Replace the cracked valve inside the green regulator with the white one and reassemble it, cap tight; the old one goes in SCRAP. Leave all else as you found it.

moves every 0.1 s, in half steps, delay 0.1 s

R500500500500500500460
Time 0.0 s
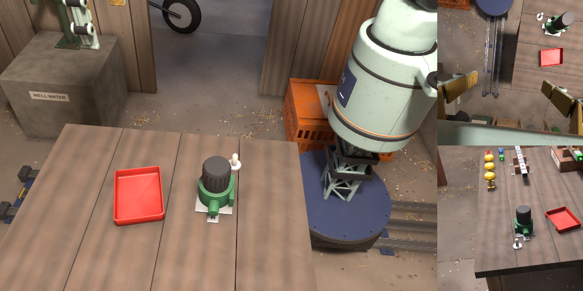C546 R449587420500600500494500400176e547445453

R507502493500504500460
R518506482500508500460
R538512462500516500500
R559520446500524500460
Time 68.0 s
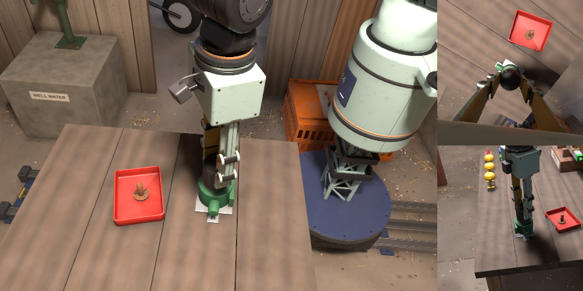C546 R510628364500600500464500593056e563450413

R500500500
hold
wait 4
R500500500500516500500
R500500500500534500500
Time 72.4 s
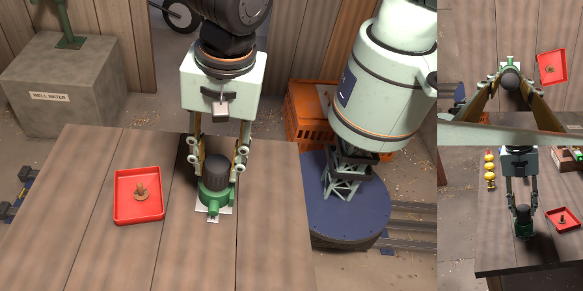C546 R509628364500600500406500534056e563451413

R500502500500564500500
R500502500500532500500
hold
hold
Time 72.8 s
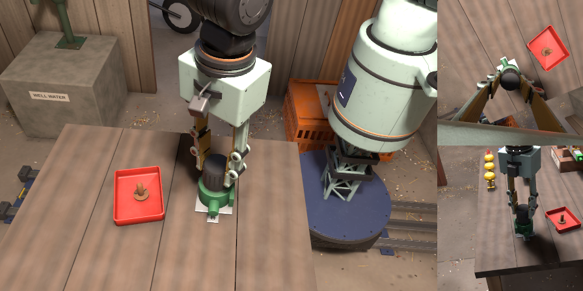C546 R510628364500600500420500560056e563451413

R500502500500498500510
hold
hold
R500502500500500500500
hold
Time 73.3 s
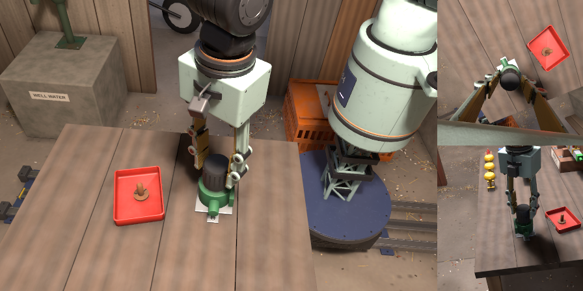C546 R510629364500600500420500560066e563451413

R500500500500478500500
R500500500500444500500
R500498500500420500500
R500498500500414500500
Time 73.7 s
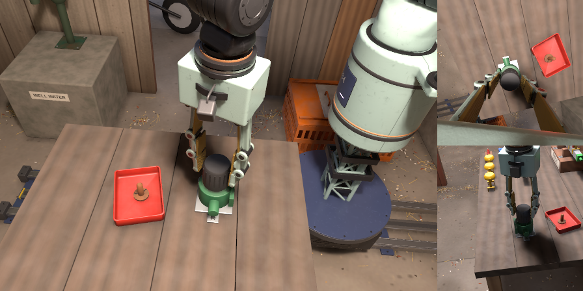C546 R510629364500600500405500531066e563451413

R500498498500414500500
R500500498500412500500
R500500500500412500500
R500500500500414500500
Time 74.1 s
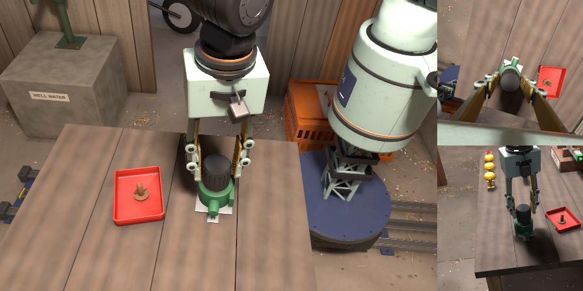C546 R510628364500600500405500469066e563451413

R498500500500414500500
R498500500500414500500
R500500500500414500500
R500500500500414500500
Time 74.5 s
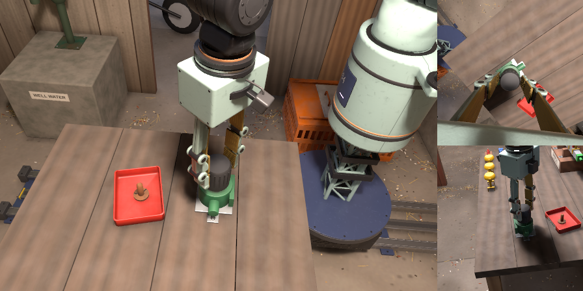C546 R509628364500600500440500420066e563451413

R500500500500414500500
R500500500500414500500
R500500500500412500500
R500500500500412500500
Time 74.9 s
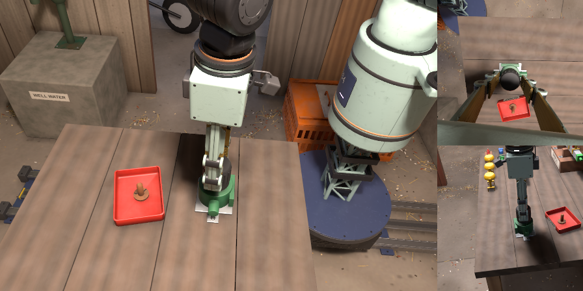C546 R509628364500600500499500400066e563451413

R500500500500414500500
R500500500500414500500
R500500500500414500500
R500500500500414500500
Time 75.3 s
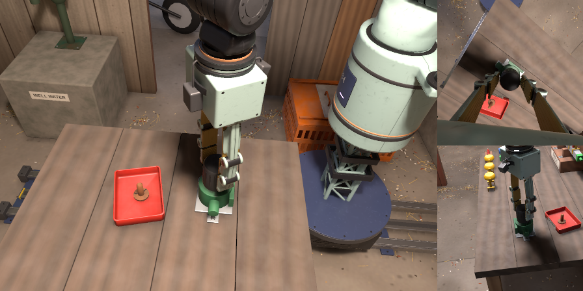C546 R509628364500600500557500418066e563451413

R500500500500414500500
R500500500500414500500
R500500500500414500500
R500500500500412500500
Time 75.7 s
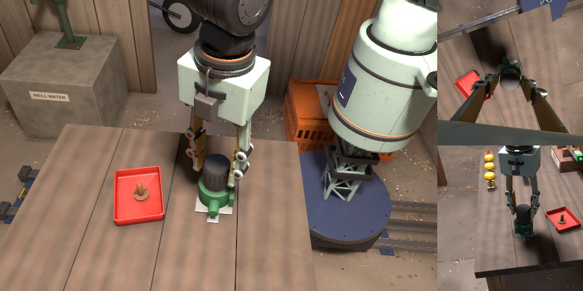C546 R509628364500600500594500466066e563451413

R500500500500412500500
R500500500500414500500
R500500500500414500500
R500500500500414500500
